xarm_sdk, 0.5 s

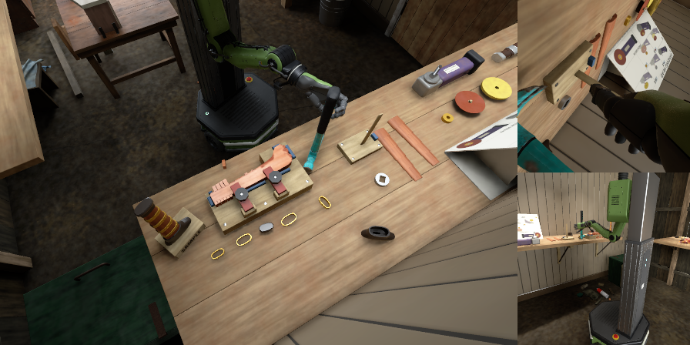R 681 -256 961, 74 -65 -15, 64 76 -13, 0, tips 65 95 80, 23 80 105, 5 84 111, -14 78 106. Base. Camera 876 -736 1623, -30 31 -90, 73 68 -1
arm.set_servo_cartesian([680.7, -256.0, 960.6, -140.9, 78.5, 178.6])
arm.set_gripper_position(0)
arm.move_thumb(64.7, 95.4, 79.7)
arm.move_index(23.5, 80.1, 105.2)
arm.move_middle(4.7, 84.1, 111.1)
arm.move_ring(-13.6, 78.1, 105.9)
base.move(0.0, 0.0, 0.0)

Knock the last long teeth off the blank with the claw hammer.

arm.set_servo_cartesian([681.0, -256.1, 946.3, -141.7, 78.4, 177.7])
arm.move_thumb(64.1, 96.0, 79.7)
arm.move_index(23.3, 79.5, 104.9)
arm.move_middle(4.7, 83.8, 110.9)
arm.move_ring(-13.7, 78.2, 105.9)
base.move(0.3, 0.0, 0.0)
